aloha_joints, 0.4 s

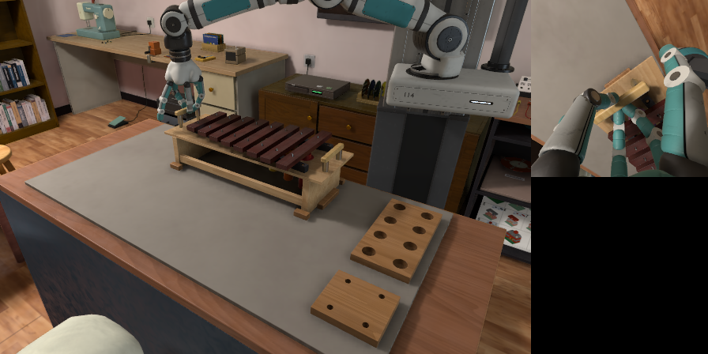R joints 67 63 44 -5 75 -141, 327 -674 172, -10 -1 -100, 24 97 -3, 10, tips 0 -15 146, 89 -29 145, 7 9 146, -8 10 145, -89 -29 146. Torso joints 711. Base. Camera 1286 -54 571, -81 -31 -50, -36 93 0
[1.162, 1.103, 0.761, -0.095, 1.307, -2.464, 0.06, 0.000, -0.015, 0.146, 0.089, -0.029, 0.145, 0.007, 0.009, 0.146, -0.008, 0.010, 0.145, -0.089, -0.029, 0.146, 0.711, 0.000, 0.000, 0.000]

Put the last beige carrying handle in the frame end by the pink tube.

[1.161, 1.117, 0.761, -0.094, 1.299, -2.463, 0.11, 0.000, 0.015, 0.123, 0.089, -0.029, 0.145, 0.011, -0.015, 0.133, -0.013, -0.011, 0.135, -0.089, -0.029, 0.146, 0.710, 0.000, 0.000, 0.000]
